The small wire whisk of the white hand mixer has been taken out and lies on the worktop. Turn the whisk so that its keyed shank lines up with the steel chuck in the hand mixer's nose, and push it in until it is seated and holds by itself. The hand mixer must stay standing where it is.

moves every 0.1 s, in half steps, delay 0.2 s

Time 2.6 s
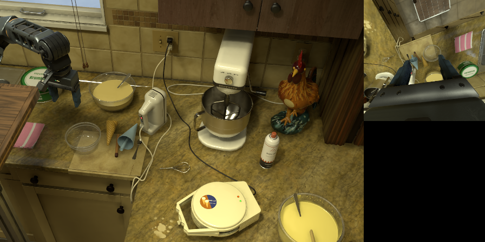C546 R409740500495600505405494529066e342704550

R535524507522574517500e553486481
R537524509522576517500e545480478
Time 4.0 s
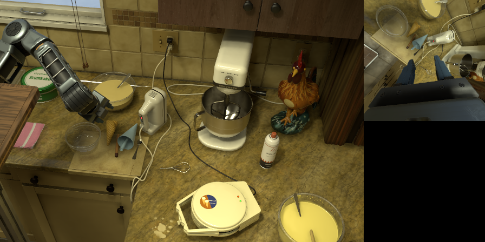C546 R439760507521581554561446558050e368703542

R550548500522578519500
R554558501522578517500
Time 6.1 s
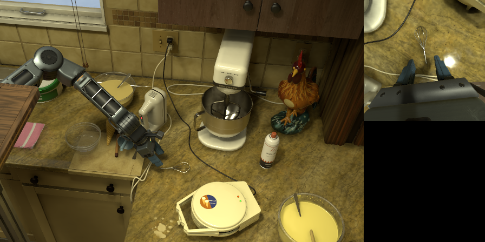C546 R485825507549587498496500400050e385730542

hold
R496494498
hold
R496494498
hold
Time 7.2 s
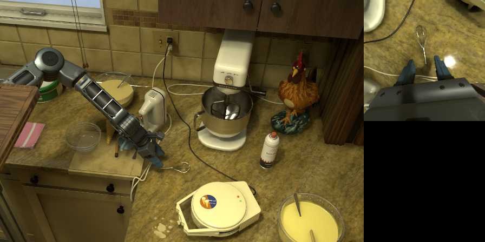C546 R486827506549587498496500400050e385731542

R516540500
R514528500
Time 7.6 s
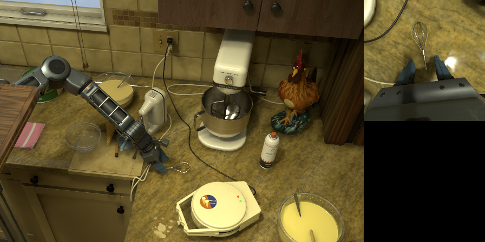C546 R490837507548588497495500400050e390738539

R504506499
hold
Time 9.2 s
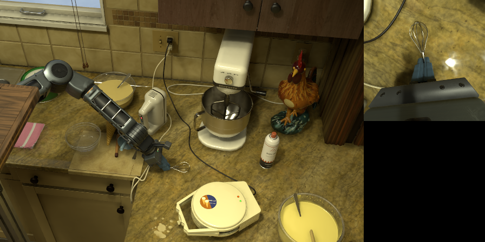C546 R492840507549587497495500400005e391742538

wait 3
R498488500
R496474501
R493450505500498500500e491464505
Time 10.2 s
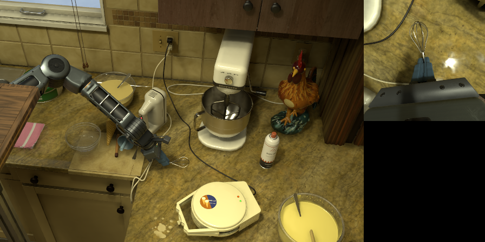C546 R491831509548588499497500400005e389735539

R472396543498472504500e463426505
R470396543498470504500e458446511
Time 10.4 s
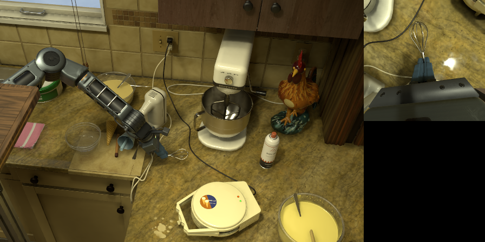C546 R489821511548588501504499400005e386728540

R470398543498470504500e456468517
R476406547497470506500e461490519
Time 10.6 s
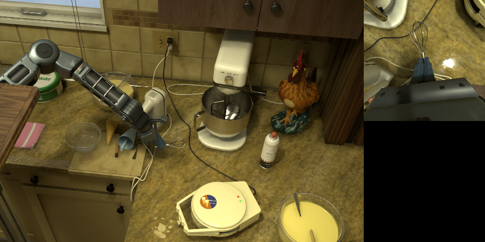C546 R487811516546589505514499401005e382720541

R485416555497470506500e477488509
R500438564497468506500e496486498
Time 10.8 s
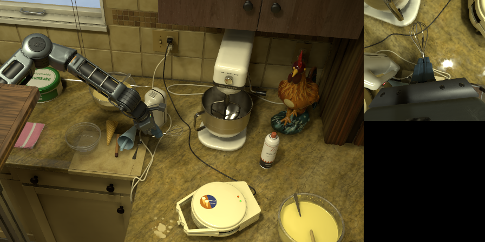C546 R484800521544589509525498403005e377716543

R517458573499464504500e518492488
R534478583499462504500e538512483
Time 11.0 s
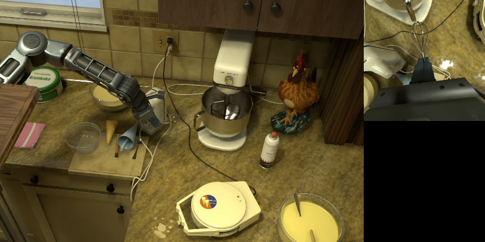C546 R482791527541590513535498406005e374715544

R545494588498462504500e553524477
R549502593498462504500e562532470
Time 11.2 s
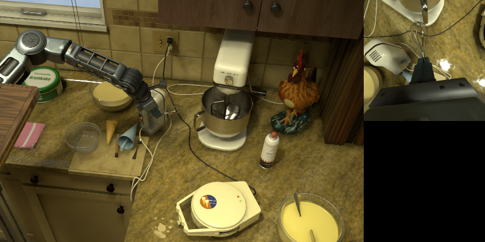C546 R484787535537591517547498412005e376714543

R549502591499462504500e572538461
R544500582499466504500e574542455
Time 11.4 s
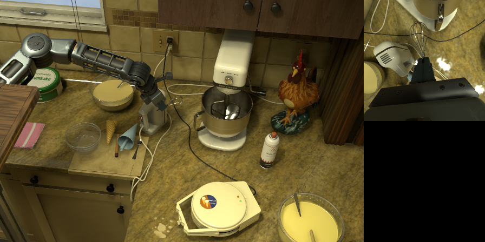C546 R489787544532592521559498419005e381716541

R537500571499472504500e573546451
R526500550500480502500e558536457
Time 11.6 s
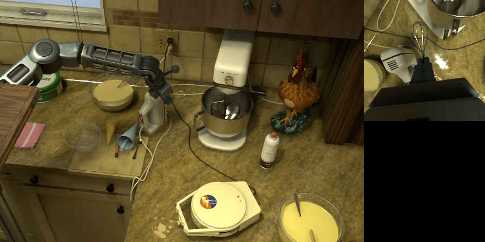C546 R494787554527593524570499428005e389720537

R514500530502486500500
R506496515502494500500
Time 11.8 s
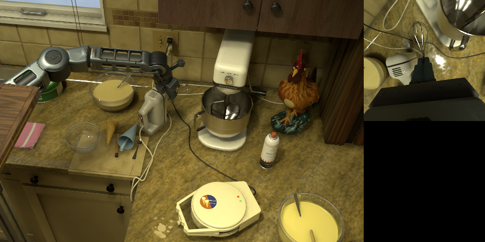C546 R498788562522594526577499436005e396725532

hold
hold
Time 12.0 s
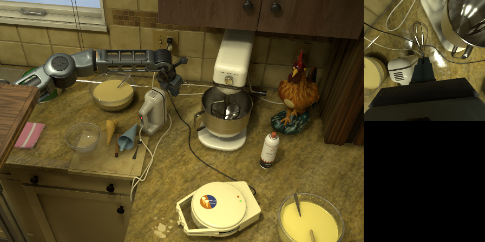C546 R500788566520594527580500441005e400728528

hold
R497502510499500496500
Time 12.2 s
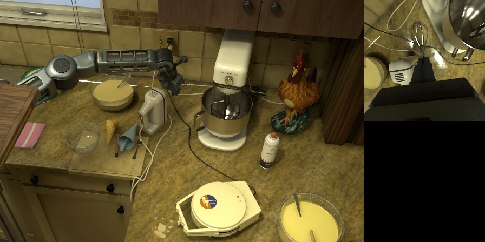C546 R501788567520594528581500441005e402728527

R495510524497500494500
R494524544492500487500
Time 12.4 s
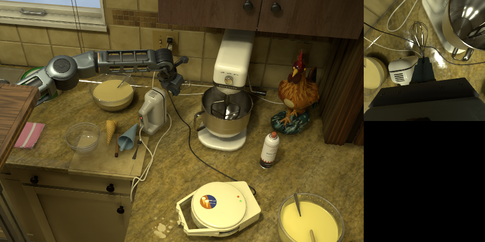C546 R501788567520594528581500441005e402728527

R494532560488500482500
R489538571486498480500
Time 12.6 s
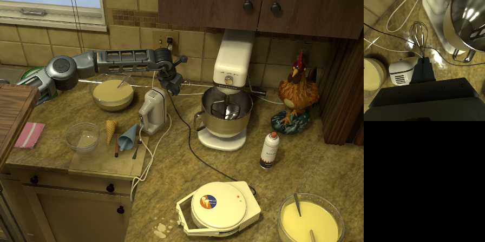C546 R501790569522594526581498441005e401730528

R487536567488500480500
R479534558492500485500
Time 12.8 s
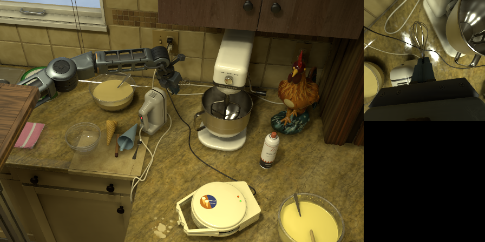C546 R500794575528594522580490441005e400734530

R468530548
R463524536498500498500
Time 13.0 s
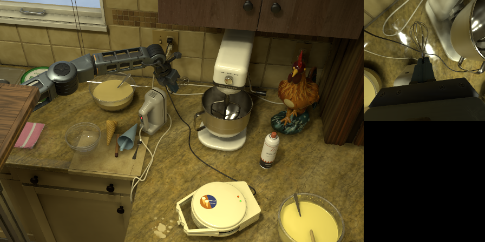C546 R500798583534592518580482442005e399739532

R466516526500500498500
R474508515e475500521
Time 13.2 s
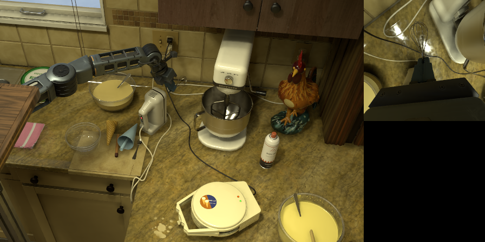C546 R497802588537592516579478443005e396742534

R483502508e488494513
hold
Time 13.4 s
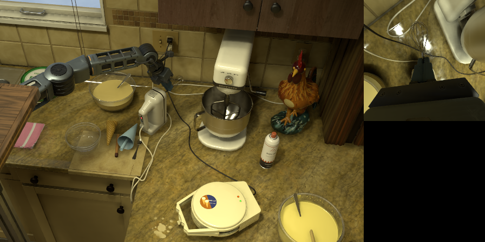C546 R493804591537591516579478443005e393744537

hold
hold
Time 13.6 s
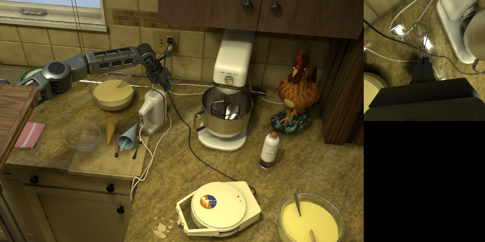C546 R491805592538591516579477443005e391743538

hold
hold
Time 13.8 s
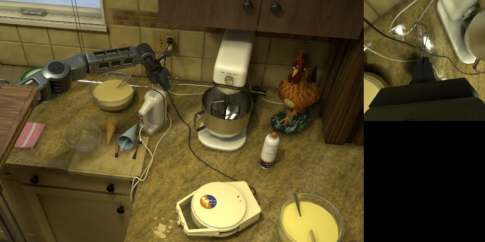C546 R491805593537591516579478443005e391743539

hold
R499494496
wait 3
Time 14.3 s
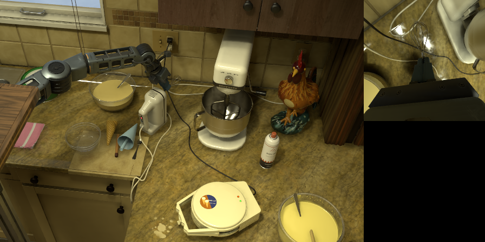C546 R491805592537591516579477443005e391743539

R491494489
R486496480
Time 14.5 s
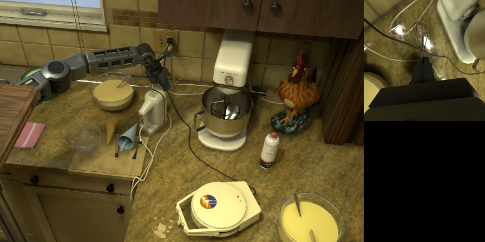C546 R491805592538591516579477443005e391742539

R486496486500500500500
hold
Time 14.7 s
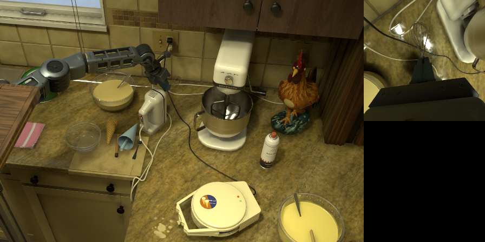C546 R490805591537591516579478443005e389742540

R497496496
hold
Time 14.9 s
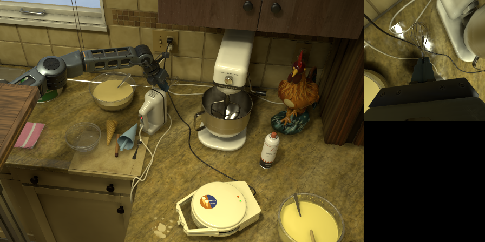C546 R490805590538591516579477443005e386741542

hold
R502496500
R505496505
